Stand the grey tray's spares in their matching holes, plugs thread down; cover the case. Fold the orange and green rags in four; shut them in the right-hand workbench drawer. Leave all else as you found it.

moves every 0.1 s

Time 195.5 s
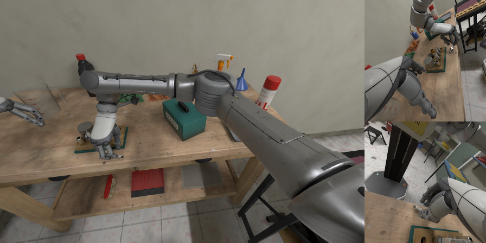C542 R440614336500600500484500401019t516533635i526568635m506568635r489544572e524555340 L368589336500600500427500431104t509510633i525388635m506387635r489387631e347548234 E492542

R502503499
R501505499
R501507499
R502508499
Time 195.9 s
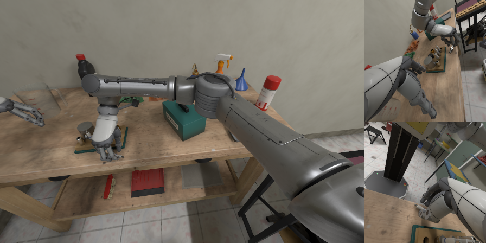C542 R440617336500600500484500401019t516533635i526568635m506568635r489544572e524557340 L368589336500600500427500431104t509510633i525388635m506387635r489387631e347548234 E492542

R502507499
R501506498
R501505498
R502503499e497501499
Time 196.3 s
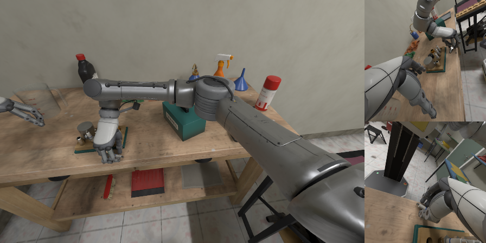C542 R440620336500600500484500401019t516533635i526568635m506568635r489544572e524559340 L368589336500600500427500431104t509510633i525388635m506387635r489387631e347548234 E492542

R502502499e497499499
hold
R501499499
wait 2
Rt501504500i500498500m500498500
